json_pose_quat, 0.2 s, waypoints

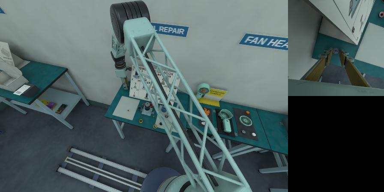R 728 625 40, 1 -7 -100, -98 -19 1, 33. Camera 52 232 864, 58 18 -79, 29 -96 0
{"arm": {"position": [0.728, 0.625, 0.040], "rotation": [0.024, 0.770, -0.637, 0.025], "gripper": 0.033}}

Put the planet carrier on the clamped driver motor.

{"arm": {"position": [0.728, 0.624, 0.028], "rotation": [0.021, 0.765, -0.644, 0.028]}}
